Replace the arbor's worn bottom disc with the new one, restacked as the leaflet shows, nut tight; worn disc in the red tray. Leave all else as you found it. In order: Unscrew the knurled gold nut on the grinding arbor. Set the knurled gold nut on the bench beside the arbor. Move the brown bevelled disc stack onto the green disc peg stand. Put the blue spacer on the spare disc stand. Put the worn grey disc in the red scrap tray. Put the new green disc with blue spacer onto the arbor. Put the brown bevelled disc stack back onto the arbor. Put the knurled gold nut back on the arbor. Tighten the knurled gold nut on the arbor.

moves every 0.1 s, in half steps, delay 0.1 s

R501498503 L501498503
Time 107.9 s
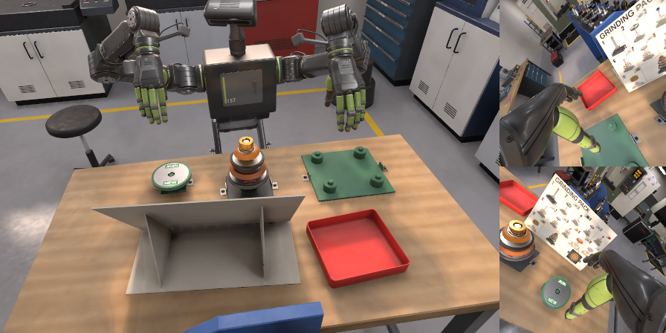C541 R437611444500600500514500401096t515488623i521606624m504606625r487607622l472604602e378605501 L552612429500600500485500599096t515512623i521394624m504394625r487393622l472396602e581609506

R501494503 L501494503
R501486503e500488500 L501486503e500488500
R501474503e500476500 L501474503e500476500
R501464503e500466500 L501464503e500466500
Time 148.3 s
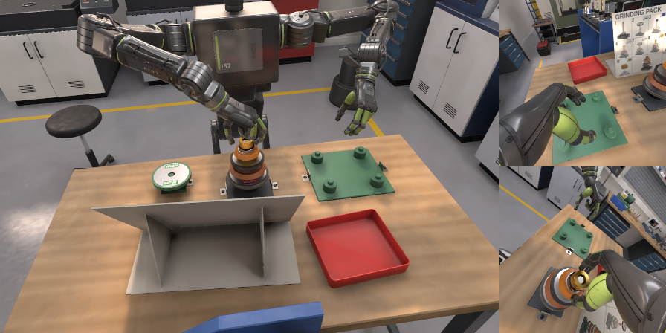C541 R492632431499600500600501498051t515513624i524579625m506580625r490540566l479539559e402567458 L569641460454588490478499597062t515492625i524415625m506415625r490460566l479461560e616592558

R501498503498572499500e561380555
R499496504501548498500
R497498501500534500500
R496500501500530500500
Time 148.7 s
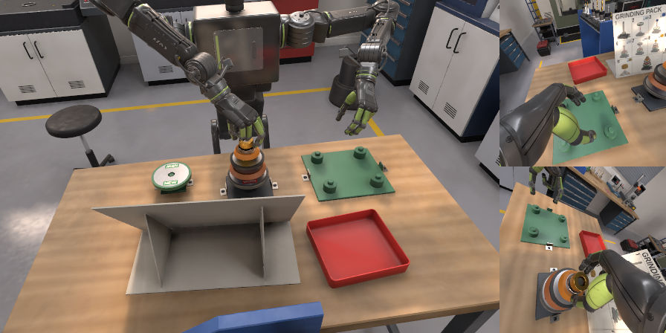C541 R493632432500600501588500453051t515513624i524579625m506580625r490540566l479539559e411544469 L569641460454588490478499597062t515492625i524415625m506415625r490460566l479461560e616592558

R496498501500530500500e558456535
R497498501499530502500e540472525
R499498504499530502500e528484516
R499498502498530499500e527486514
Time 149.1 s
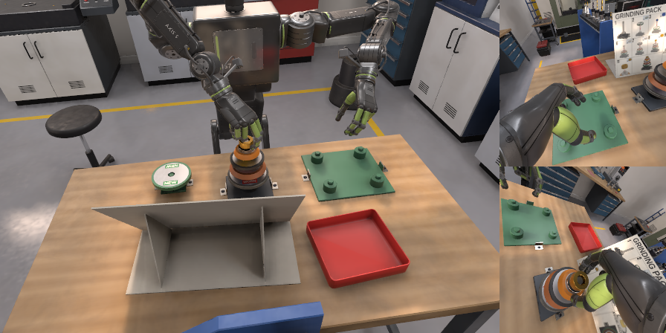C541 R492632432500600500576501435051t515513624i524579625m506580625r490540566l479539559e422535475 L569641460454588490478499597062t515492625i524415625m506415625r490460566l479461560e617592558

R497498501500538500500e523490508
R498498499500548500500e510502495
R500498500498554499500e500514483
R499498502500556500500e500522475
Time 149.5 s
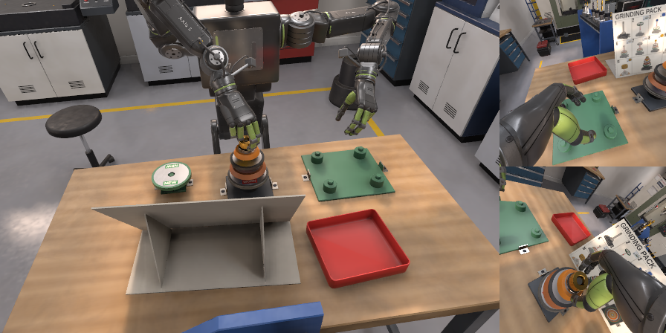C541 R492632431500600500553500415051t515513624i524579625m506580625r490540566l479539559e426534477 L569641460454588490478499597062t515492625i524415625m506415625r490460566l479461560e617592558

R499498502500572500500e511532463
R500498500500594500500e525552447
R499500502500608500500e539572435
R499500502500614500500e550582435
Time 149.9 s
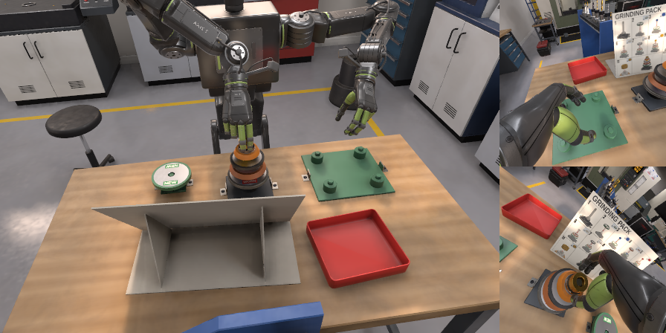C541 R493631431501600500496500400051t515513624i524579625m506580625r490540566l479539559e428541469 L569641460454588490478499597062t515492625i524415625m506415625r490460566l479461560e617592558

R497500503501614503500
R497500503503614503500
R499498504502614501500e570550480
R499498504500612500500e544590460
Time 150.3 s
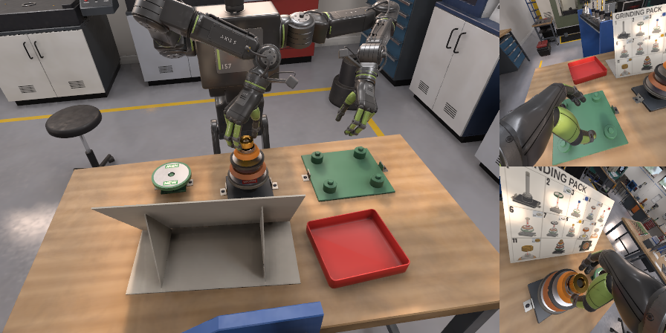C541 R493631431500600500423500437051t515513624i524579625m506580625r490540566l479539559e441553460 L569641460454588490478499597062t515492625i524415625m506415625r490460566l479461560e617592558

R495500502499594502500e523598459
R491502501501570503500e515570476
R493500502502554501500e517530493
R497500503500548500500e526492509
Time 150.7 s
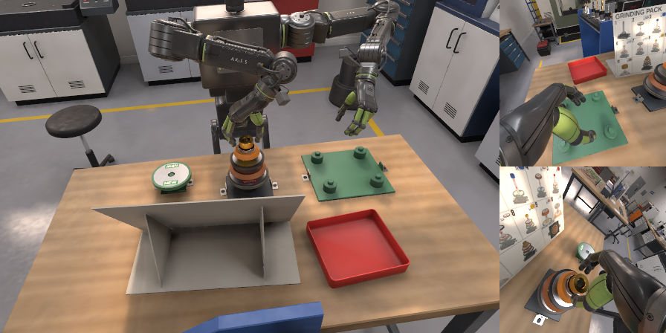C541 R492632431500600500400500495051t515513624i524579625m506580625r490540566l479539559e447570453 L569641460454588490478499597062t515492625i524415625m506415625r490460566l479461560e617592558

R498500506500548500500t500508500i500492500m500492500e546448533
R499498504500552500500t501506500i500497500m500497500e563428551
R498494499498550499500t500501500i500499500m500499500e561444551
R496494499499528497500i500496500m500495500e535474527
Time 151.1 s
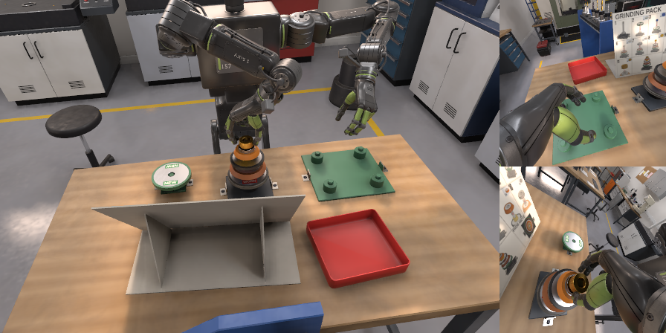C541 R492632431499600500405499532043t515518624i524575625m506576625r490540566l479539559e455561459 L569641460454588490478499597062t515492625i524415625m506415625r490460566l479461560e616592558

R496498501501508498500i500496500m500495500
Ri500496500
R497500503500494500500t501507500i500498500m500498500
R499498504500472500500t502525495i499490498m500490497r500500498l500500498e488506492
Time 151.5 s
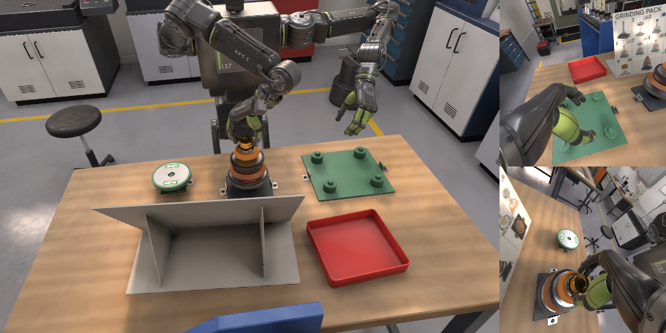C541 R492632431500600500408500539040t515516624i524572625m506571625r490540566l479539559e459558463 L569641460454588490478499597062t515492625i524415625m506415625r490460566l479461560e617592558

R499498504500446500500t500505500i500498500m500498500r500500501l501500500e469512481
R497498503502416501500t499511498i499496499m500495498r500500499e449522470
R497498503501396498500t500526492i499489497m500487495r500501498l500500498e435530462
R499498504499388497500t501538486i498483495m500482493r500500497l500500497
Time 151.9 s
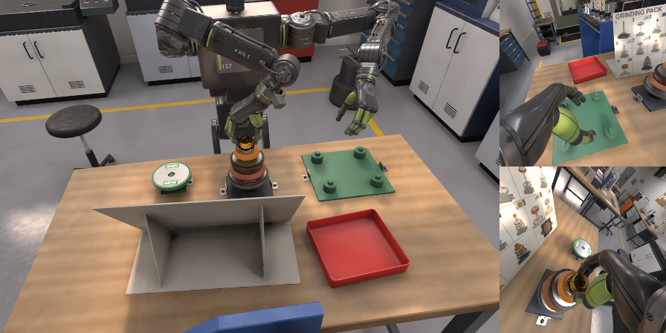C541 R493632431500600500400500493033t517521624i523569625m506569625r490540565l479539559e453560459 L569641460454588490478499597062t515492625i524415625m506415625r490460566l479461560e616592558

R499496504498386499500t501536487m499483493r500500497
R498496506500384500500i498483495m499482493r500500497l501501498
R496498505500384500500t500531490i498485496m499485495r500500497l501501498
R494498504500386500500t498525493i499488497m500487496r500500497l501501498
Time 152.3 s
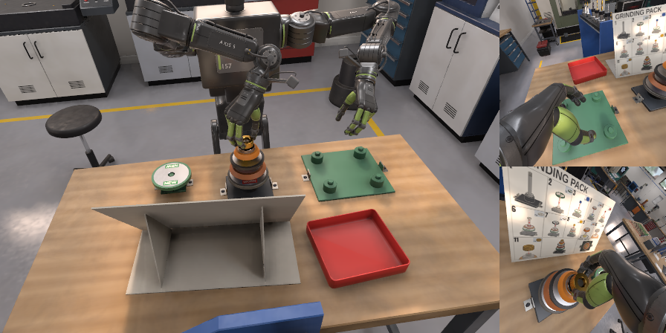C541 R493632431500600500439500421031t518523624i524568625m506569624r490540561l479540555e438559456 L569641460454588490478499597062t515492625i524415625m506415625r490460566l479461560e616592558

R494498504501386498500t497519495i499491498m500490497r500500497l500500498
R494498504501384498500t496513497i499494499m501493498l500500498e390518506
R492498506501386498500t496509498i499496499m500495499r500501497l500500498
R492498506500394500500t496506498i499497499m500496499l500501498e405532511
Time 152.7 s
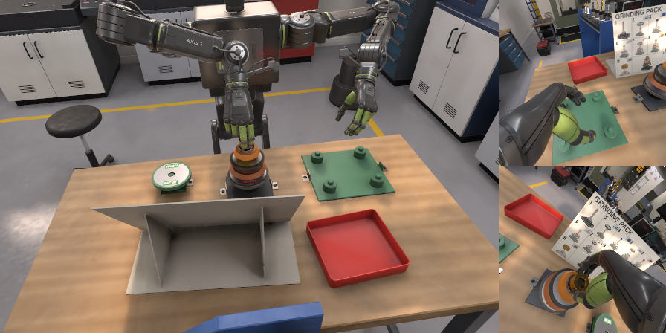C541 R493631431500600500518500402032t517522624i524569625m506569625r491540558l479540553e417560457 L569641460454588490478499597062t515492625i524415625m506415625r490460566l479461560e617592558

R490498505500402500500t496507498i499495499m500494498e422532511
R490498503499412497500t496510498i499493499m500492498r499502499e440534509
R490498503499420497500t497517496i499488497m500487496r499502500e454536505
R489498500501424498500t499525493i498484496m499483494e471540498
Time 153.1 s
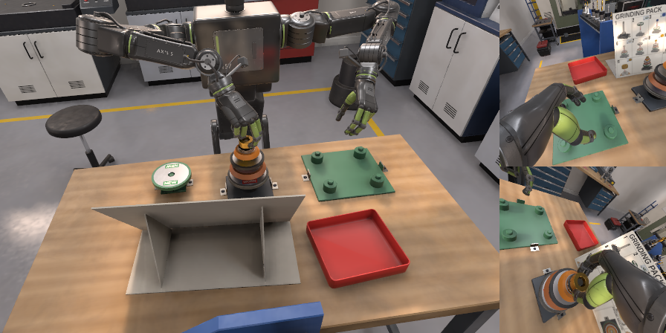C541 R493631432500600500577500436033t516523624i524570625m506571626r490542556l479541551e400567459 L569641460454588490478499597062t515492625i524415625m506415625r490460566l479461560e617592558

R491498501501424498500t499523493e479566488
R491498501501424498500t499521494i498486496m499483494r500500499l500501500e491600478
R490498499500422500500t499518496i498488497m500487496e507610475
R488498498500412500500t500515496i499490497m500488496e532582475
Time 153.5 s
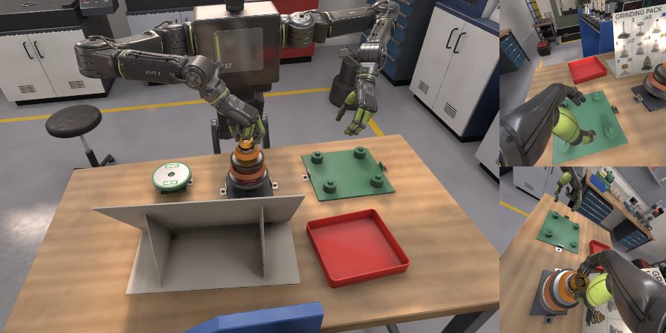C541 R493631432500600500599500486032t515524624i524570625m506571626r490543556l478542551e396581457 L569641460454588490478499597062t515492625i524415625m506415625r490460566l479461560e617592558

R488498498500402500500t499513497i499491498m500489497
R490498499500394500500t499509498i499492498m500490497
R490498499500388500500t499508498i499491498
R490498499500386500500t500508498m500488496e604506475
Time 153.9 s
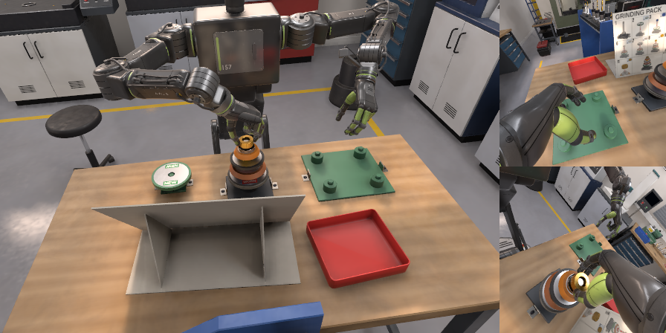C541 R492631432500600499583501556032t514524624i524570625m506572626r490543556l478542551e406594451 L569641460454588490478499597062t515492625i524415625m506415625r490460566l479461560e616593558

R492498499500386500500t501508498e612492484
R492500499502386501500t502511498i498491498m500487496e613470491
R494498500499384502500t503513498i498490498m500487496e609446502
R494496500499400502500t504519495i498490497m500486495e590438510
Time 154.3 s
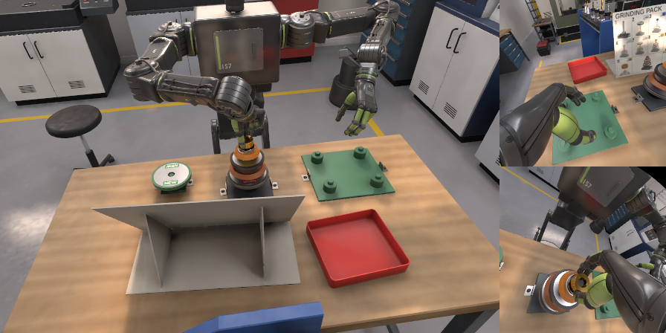C541 R492631432501600500514500599032t513522624i524568625m506571626r490543556l478542551e428593447 L569641460454588490478499597062t515492625i524415625m506415625r490460566l479461560e617592558

R494498500499424502500t503520495e568446513
R494498500500452500500t501510498i500496499m500494498e543460511
Rt499500500i500501500m500501500
Rt499498500i500503500m500503500
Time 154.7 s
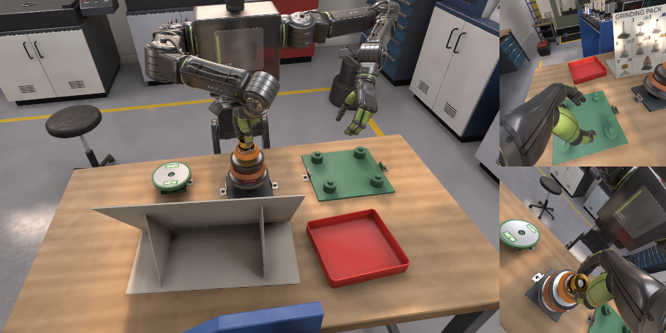C541 R492631431501600500466500594033t514521624i524568625m506570625r490543556l478542551e442581449 L569641460454588490478499597062t515492625i524415625m506415625r490460566l479461560e617592558

Rt500496500i500505500m500505500
Rt501492500i500510500m500510500r500499502l500499502
Rt501493500r500499504
Rt501497500m500505500r500497505l501498506
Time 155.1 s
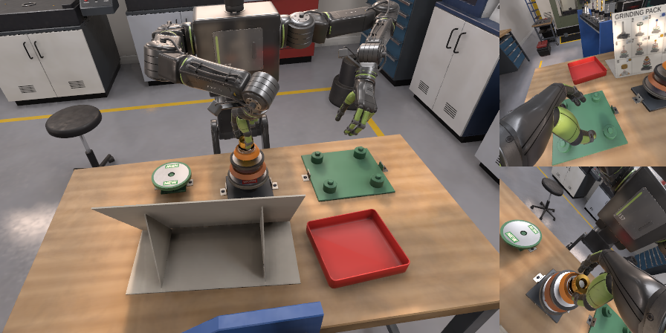C541 R491631431500600500466500594047t514515624i524576625m506578626r490542557l478541552e442581449 L569641460454588490478499597062t515492625i524415625m506415625r490460566l479461560e617592558

Ri500502500r500499506l500499503
R497498501500506500500r500500504
R495498502500528500500r500501503l501499503
R495498502500554500500r500500502e465496496
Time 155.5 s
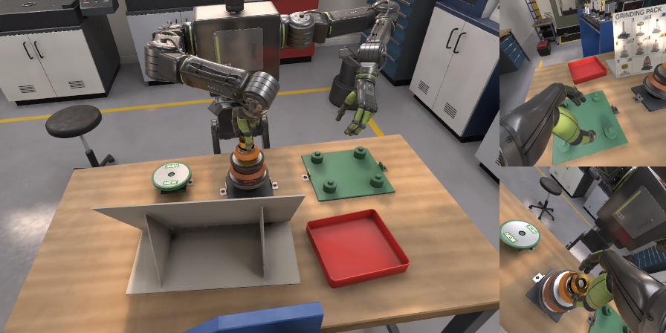C541 R492631431500600500470500595051t515514624i523579625m506581626r490541563l478540556e442581449 L569641460454588490478499597062t515492625i524415625m506415625r490460566l479461560e616592558

R495498502500584500500r500500502
R495498502500608500500l500500502e410492498
R497496503500618500500r500500501l500500501
R497496503500620500500e388478518
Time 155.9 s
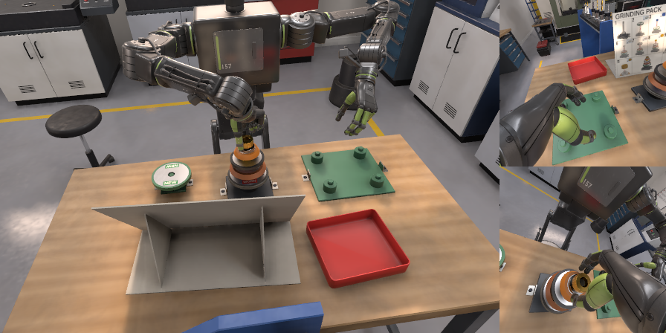C541 R491632431499600499535501594051t515514624i523579625m506581626r490541566l479539559e428580449 L569641460454588490478499597062t515492625i524415625m506415625r490460566l479461560e616592558

R499496504501618498500
R501496504501618498500e407460536
R501496504498612499500
R501496503498606499500e461420546
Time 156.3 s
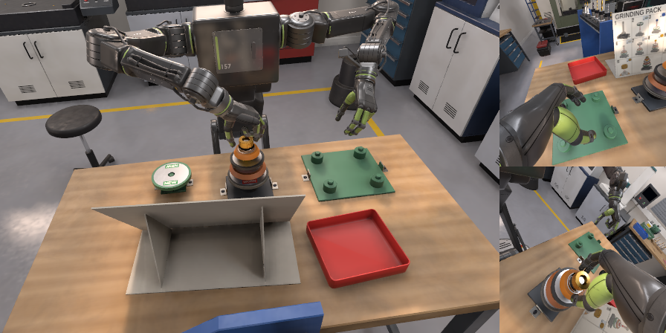C541 R491632432499600500594501533051t515514624i523579625m506581626r490541566l479539560e407574454 L569641460454588490478499597062t515492625i524415625m506415625r490460566l479461560e616592559

R501498503499598497500
R503498503498592499500e543372559
R503498503500582500500e593354573
R499496502498562499500
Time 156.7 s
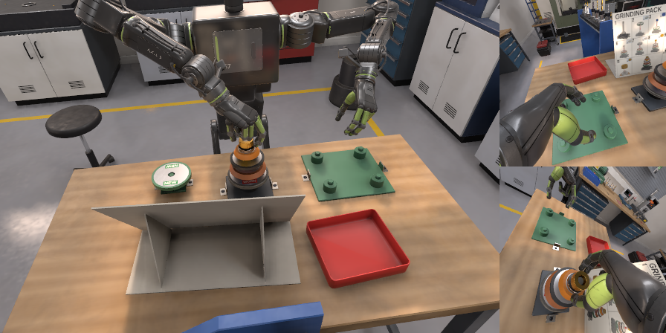C541 R492632432500600500593501464051t515514624i524579625m506581626r490541566l479539560e406553464 L569641460454588490478499597062t515492625i524415625m506415625r490460566l479461560e616592558

R496496501498542499500e576430550
R494498500500532500500e543466528
R494500500500530500500e530482517
R496498499500530500500e529486514
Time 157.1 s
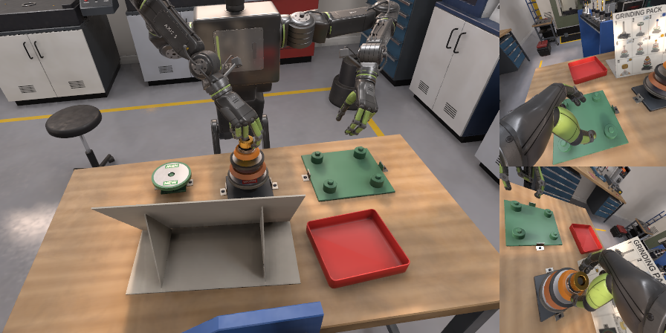C541 R492631432500600500578500437051t515514624i524579625m506581626r490541566l479539560e422535475 L569641460454588490478499597062t515492625i524415625m506415625r490460566l479461560e617592558

R499498502500530500500e528488512
R501496503499530502500e523492508
R503496503500536500500e511500498
R499500502500560500500e503516480
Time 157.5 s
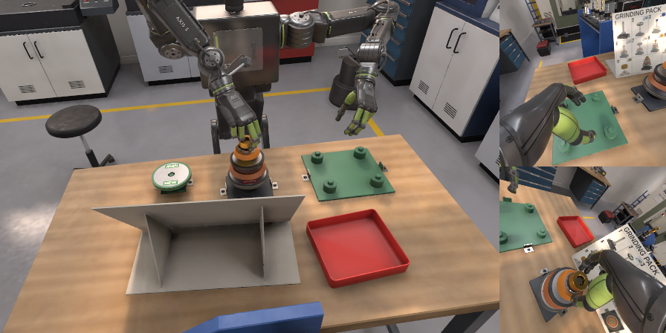C541 R492631432500600500562500421051t515514624i524579625m506581626r490541566l479539560e427533478 L569641460454588490478499597062t515492625i524415625m506415625r490460566l479461560e617592558

R497500501500582500500e506530464
R498498499500600500500e521544452
R500498500500612500500e538562439
R501500503499618502500e548580430
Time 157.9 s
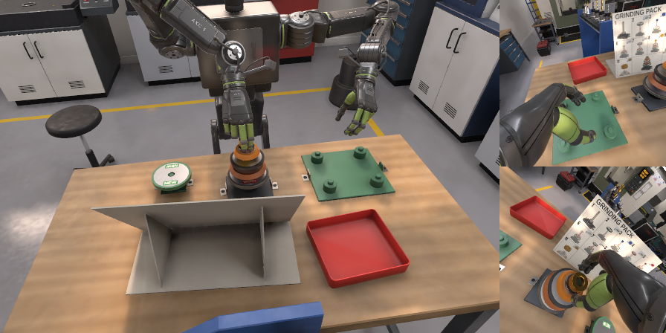C541 R493631431501600500503500400051t515514624i523579625m506581626r490541566l479539560e428538471 L569641460454588490478499597062t515492625i524415625m506415625r490460566l479461560e617592558

R499500504501618503500e563578441
R497500503502618501500
R497498503502618501500e572556476
R498498506502618501500e550590460
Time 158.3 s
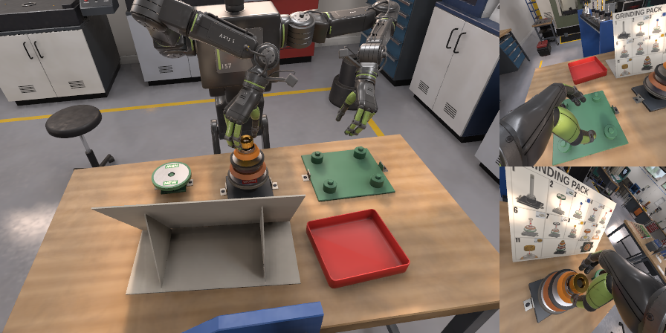C541 R493631431501600499425500434051t515514624i523579625m506581626r490541566l479539560e440552460 L569641460454588490478499597062t515492625i524415625m506415625r490460566l479461560e617592558

R496500505502618501500t500501500i500499500m500498499e532608456
R491502501502600501500t500507501i500493501m500492500
R493504502502570501500t501512499i500495500m500494499r500500499l500500499e534506505
R497500503502550501500t500505500i500496500m500496500r500499500l501500500e546450533
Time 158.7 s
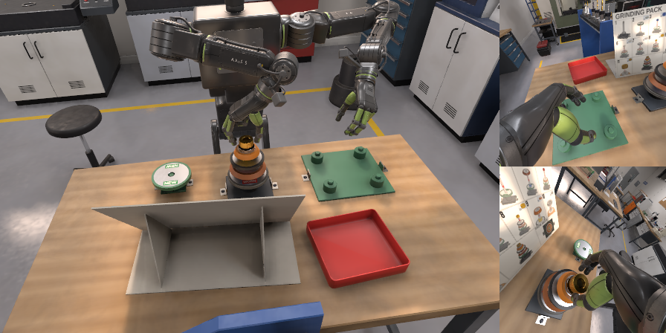C541 R492631431500600500400500506044t515517625i524576626m506576625r490541566l479539559e447570453 L569641460454588490478499597062t515492625i524415625m506415625r490460566l479461560e617592558

R499496504500528500500t500499500i500495500m500495500l500500501
Rr500500501l500500501e515484512
Rt501503500i500499500m500499500
R496498499500496500500t502522495i499491498m500492497r500501498l500500498
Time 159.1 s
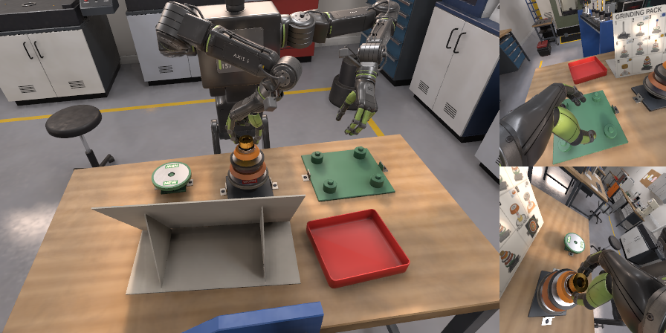C541 R492631431500600500403500523038t515518625i524570626m506570625r490540566l479539560e453563458 L569641460454588490478499597062t515492625i524415625m506415625r490460566l479461560e616592558

R497498501500476500500t504539487i498483495m499485494r500500497l501500497e490510492
R497498503500450500500t505545481i498480493m499481492r500500497e472522482
R497498503501418498500t504539484i498482494m499483493r500500497l501501497e457524479
R497498503499394497500t502536487i498483495m500484494r500500497e455488495
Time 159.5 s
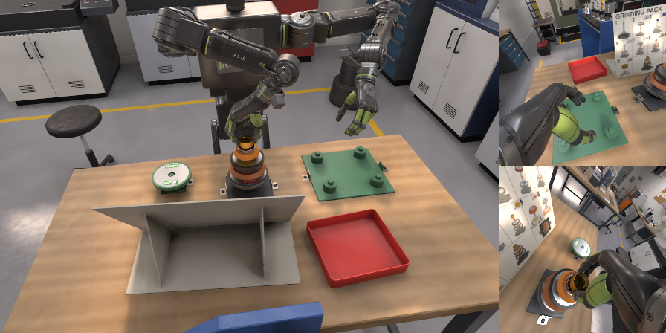C541 R493631431500600500400500498031t516523624i523568625m506569624r490540563l479539557e450564456 L569641460454588490478499597062t515492625i524415625m506415625r490460566l479461560e617592558

R497498503499384497500t501530490i498487496m500487496r500500497l500500498
R497498503500380500500t500523493i499490497m500490497r500500497l500500498
R497498503500380500500t499517496i499493499m500494499l500500498
R497498503500380500500t499512497i500495499m500495499r500501497l500501498
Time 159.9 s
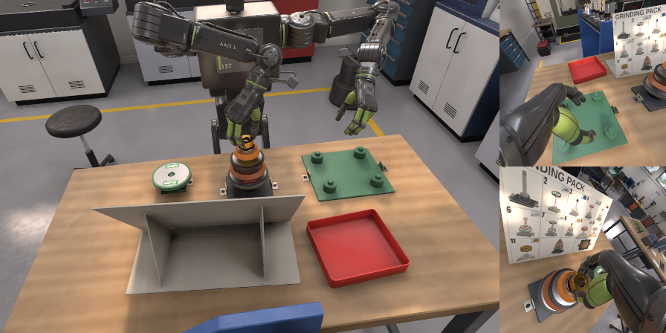C541 R493631431500600500436500423032t516522624i523569625m506569624r490540560l479540554e438561455 L569641460454588490478499597062t515492625i524415625m506415625r490460566l479461560e616592558

R494498504501382498500t498509498i500497499m500497499l500501498
R494498504501382498500t498507499i500498500m500498500e388518506
R494498504501384498500t497509498i499496499m500496499r499501499l500501499
R494498504501390498500t498515497i499492498m500493498e402532513
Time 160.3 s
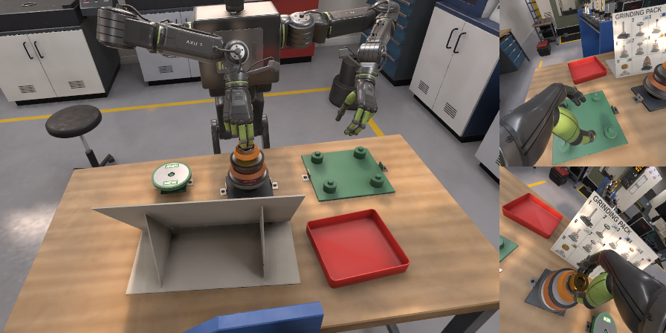C541 R493631431500600500517500401034t516522624i524570625m507571625r490541557l479541552e416562456 L569641460454588490478499597062t515492625i524415625m506415625r490460566l479461560e617592558

R492500504499400497500t498521494i498488497m499489496
R492498504499412497500r500501499
R490498503501418498500
R491498501501422498500t498519495m500488496
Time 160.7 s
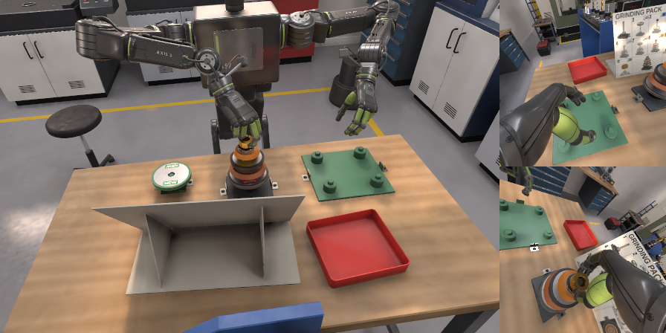C541 R493631432500600500577500436032t516524624i523570625m506571625r490542557l478541552e400569458 L569641460454588490478499597062t515492625i524415625m506415625r490460566l479461560e617592558

R491498501501424498500l500500499
R491498501501422498500e498580482
R491498501500414500500e516610474
R489498500500404500500e540610470
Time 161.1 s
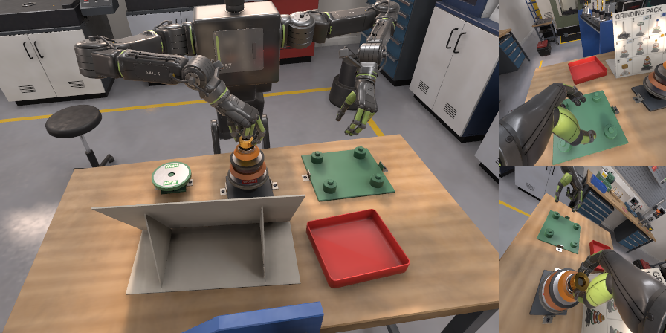C541 R493631432500600500599500488032t515524624i523570625m506571625r490543556l478541551e396581457 L569641460454588490478499597062t515492625i524415625m506415625r490460566l479461560e617592558

R489498500500396500500t499517496i499488497e561568470
R490498499501388498500e584528470
R490498499500382500500e601504472
R492498499500382500500t503515496e612492475
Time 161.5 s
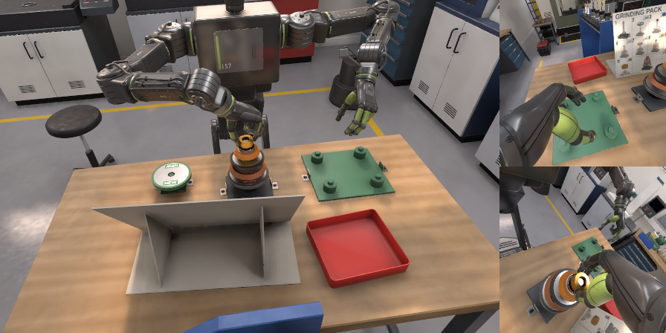C541 R492631432500600500579500562032t512524624i524570625m506572625r490543556l478541551e408596450 L569641460454588490478499597062t515492625i524415625m506415625r490460566l479461560e617592558

R492498499500382500500t504515497i499490498m500488497e615476485 Le500500500
R494498500500380500500t505514497i499491498e613444497
R496496501499392502500e602438506
R494496500499418502500t505514497i499493498m500490497e574446511
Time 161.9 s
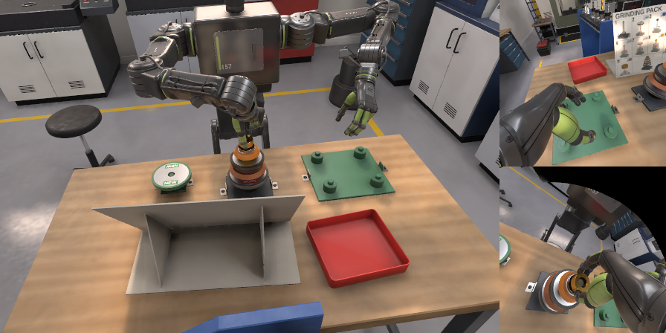C541 R492631431501600500503500600032t512523624i524569625m507571625r490543556l478541551e431590447 L569641460454588490478499597062t515492625i524415625m506415625r490460566l479461560e617592558

R493494502500448500500t505514497e548460508
R493488502t504513498i499495499m500492498
R493486502499500502500
Rt504515497i499495499
